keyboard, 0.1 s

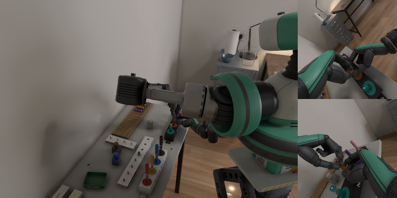R 143 766 989, -95 21 22, 23 -1 97, 7, tips 17 36 124, 25 59 125, 7 58 125, -11 43 56, -22 42 51. L 139 729 991, 0 100 -1, -65 -1 -76, 1, tips 17 -38 124, 24 -53 125, 6 -56 125, -9 -41 57, -21 -41 52. Base. Camera 840, 0 54 84, 100 0 0

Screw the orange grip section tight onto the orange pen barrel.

R> x7 L> e8 x1
